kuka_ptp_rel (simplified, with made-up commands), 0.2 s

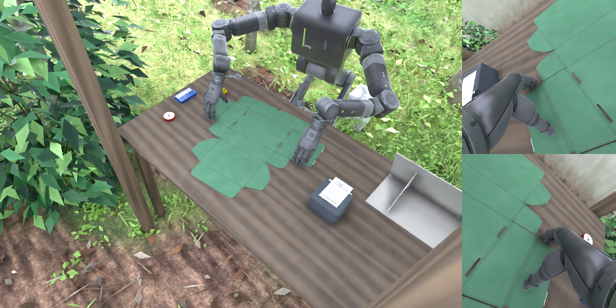R joints 89 44 -79 85 68 -71 44, 617 -226 828, -18 9 -98, 98 0 -18, 96, tips 15 -12 123, 21 106 124, 4 106 125, -13 107 122, -28 103 103. L joints 75 39 -56 85 57 -81 39, 618 219 829, -17 -10 -98, -99 0 17, 96, tips 15 12 123, 21 -106 124, 4 -106 125, -13 -107 122, -28 -104 102. Torso joints 186. Base. Camera 1525 497 1898, -51 -37 -77, -58 82 -1

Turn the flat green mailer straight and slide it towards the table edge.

R: PTP_REL {A1 -0.24, A2 0.04, A3 -0.05, A4 0.09, A5 -0.17, A6 0.21, A7 0.10}
L: PTP_REL {A1 -0.17, A2 0.07, A3 0.00, A4 0.10, A5 -0.06, A6 0.11, A7 0.03}
